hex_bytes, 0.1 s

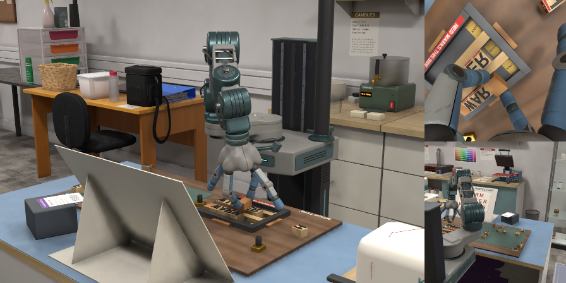R 78 504 1411, 10 99 10, -67 14 -73, 29, tips 0 -24 157, 116 0 145, 0 24 158, -116 0 145. Base. Camera 585, 0 24 97, 100 1 0

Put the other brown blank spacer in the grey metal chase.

81781680B800800800EA5800800800800800800800800800800800800800800800
